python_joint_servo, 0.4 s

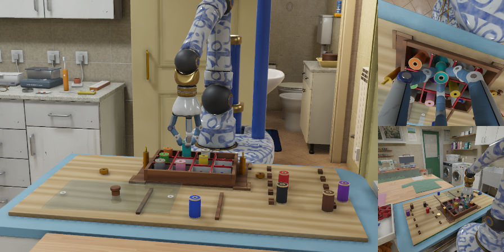R joints 15 -6 1 135 0 52 -92, 327 -66 91, -1 0 -100, 20 98 0, 22, tips 0 -19 145, 17 9 145, -16 9 145. Torso joints 478. Base. Camera 1688 158 501, -96 -15 -25, -16 99 1
arm.servo_j([0.264, -0.100, 0.023, 2.349, 0.001, 0.899, -1.608])
arm.gripper.move(0.022)
arm.move_thumb(0.000, -0.019, 0.145)
arm.move_index(0.017, 0.009, 0.145)
arm.move_middle(-0.016, 0.009, 0.145)
torso.move(0.478)
base.move(0.000, 0.000, 0.000)

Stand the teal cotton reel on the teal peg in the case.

arm.servo_j([0.263, -0.056, 0.023, 2.384, -0.002, 0.824, -1.604])
arm.gripper.move(0.007)
arm.move_thumb(0.000, -0.006, 0.139)
arm.move_index(-0.001, 0.000, 0.135)
arm.move_middle(0.001, 0.000, 0.135)
